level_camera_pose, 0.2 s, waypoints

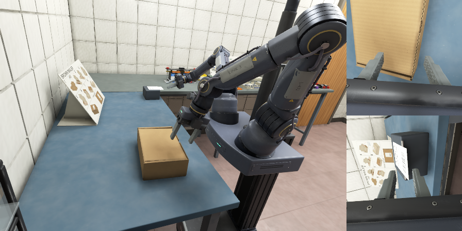R 3 416 1452, -89 34 -31, 32 94 11, 29. L 75 385 629, -32 95 1, 92 30 26, 72. Base. Camera 516, 4 42 91, 99 -10 0
R501604613411534469532594511029 L519596407468595501592530526072 B500500500

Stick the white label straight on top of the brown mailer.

L519592395470594513593526526072
